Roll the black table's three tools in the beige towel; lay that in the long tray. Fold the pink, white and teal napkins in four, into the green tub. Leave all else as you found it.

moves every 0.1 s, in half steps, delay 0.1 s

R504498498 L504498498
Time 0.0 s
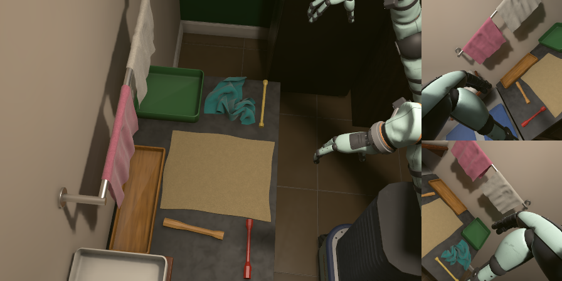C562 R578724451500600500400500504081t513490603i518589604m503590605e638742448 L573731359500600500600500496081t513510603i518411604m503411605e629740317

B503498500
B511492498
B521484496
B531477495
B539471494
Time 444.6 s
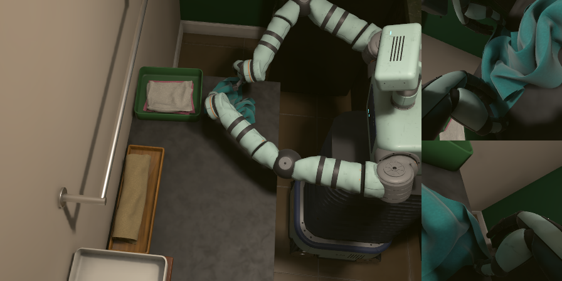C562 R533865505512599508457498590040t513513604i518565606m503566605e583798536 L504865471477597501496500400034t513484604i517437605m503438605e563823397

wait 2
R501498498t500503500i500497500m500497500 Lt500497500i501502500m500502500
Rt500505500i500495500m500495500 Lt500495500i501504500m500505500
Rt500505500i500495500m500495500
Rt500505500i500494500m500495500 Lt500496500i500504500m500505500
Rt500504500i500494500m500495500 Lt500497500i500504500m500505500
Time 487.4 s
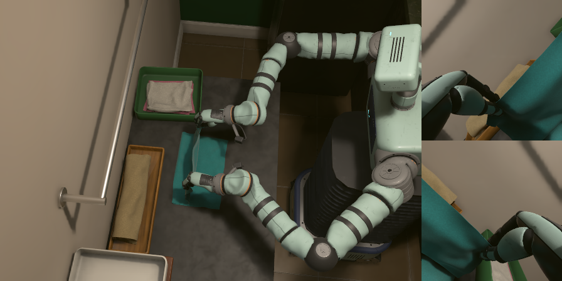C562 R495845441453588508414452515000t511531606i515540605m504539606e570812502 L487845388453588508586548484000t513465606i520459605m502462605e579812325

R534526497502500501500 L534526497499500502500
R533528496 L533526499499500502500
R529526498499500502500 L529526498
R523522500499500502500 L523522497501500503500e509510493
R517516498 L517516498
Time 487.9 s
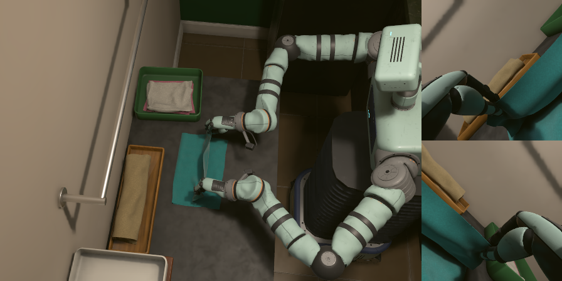C562 R504852440451587508414451515000t511531606i515540605m504539606e571818503 L496852387451587509586549485000t513465606i520459605m502462605e584817321

R513512498 L513510501
R509504501 L508504502
L503500502
hold
hold
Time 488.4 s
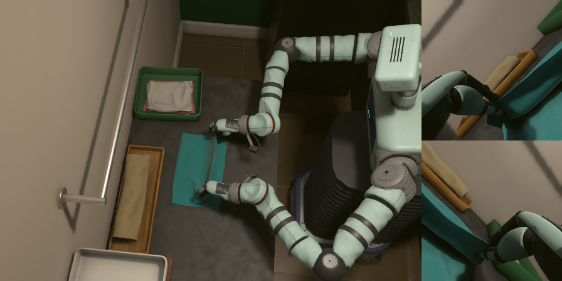C562 R506856439451587509414450515000t511531606i515540605m504539606e571821504 L498856386450586509585550485000t513465606i520459605m502462605e585818320

hold
hold
R502496501
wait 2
R503498502501500503500 L507498500
R506500501 L512500500
R512504500501500503500 L514502499501500503500
R513506501501500503500 L516504496501500505500
R512508500501500503500 L518508497
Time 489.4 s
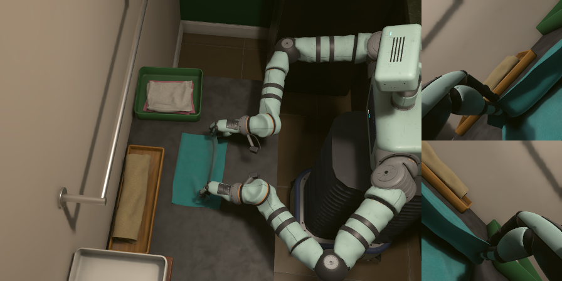C562 R507856439450586509415449515000t511531606i515540605m504539606e571822503 L500856386450586509585551485000t513465606i520459605m502462605e586818319

R512510500500500504500 L517508498500500504500
R513510501500500504500e501506498 L515510497500500504500
R513510501501500505500e499504497 L515510497500500504500
R512510500 L515510497500500504500
R512512500501500503500 L513512498502500504500
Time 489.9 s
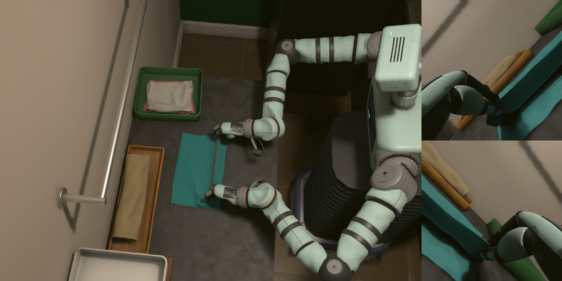C562 R510860439446584509417445514000t511531606i515540605m504539606e572824503 L504860385446584510583555485000t513465606i520459605m502462605e589821317

R512510500500500504500 L511510502502500504500
R511510502 L511510502
R508506502501500503500 L507506500499500502500
R506504501 L504504500499500502500
L503500502
